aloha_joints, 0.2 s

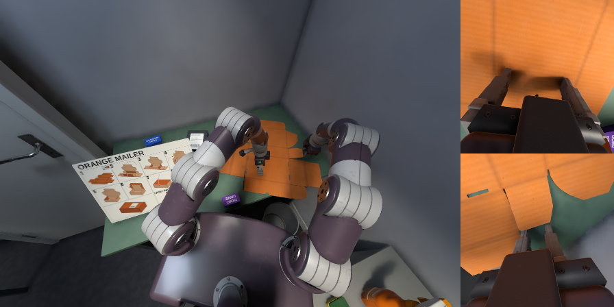R joints 12 48 22 64 2 35 -103, 590 -302 821, 20 -2 -98, 98 -3 20, 29. L joints -27 51 11 84 19 30 -78, 471 -64 797, 1 -19 -98, -100 -3 0, 94. Torso joints 652. Base. Head 12 54. Camera 11 12 1518, 57 12 -81, 20 -98 0
[-0.472, 0.882, 0.198, 1.461, 0.336, 0.531, -1.353, 1.00, 0.217, 0.832, 0.390, 1.115, 0.041, 0.605, -1.792, 0.31, 0.652, 0.000, 0.000, 0.000, 0.202, 0.949]

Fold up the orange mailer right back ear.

[-0.472, 0.898, 0.210, 1.457, 0.357, 0.504, -1.381, 1.00, 0.181, 0.916, 0.287, 1.007, -0.003, 0.867, -1.697, 0.32, 0.651, 0.000, 0.000, 0.000, 0.201, 0.949]
